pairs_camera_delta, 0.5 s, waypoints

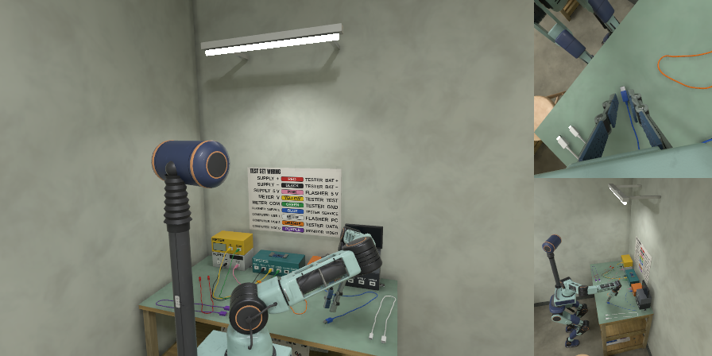R 251 500 1305, -29 96 -5, -53 -11 84, 24. Base. Camera 1510, -3 -99 -15

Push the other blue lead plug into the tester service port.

position x=+2 y=+45 z=+8 rotation rx=-0.3 ry=-0.1 rz=+0.2 | base forward=+0 left=+0 turn_left=+0.0
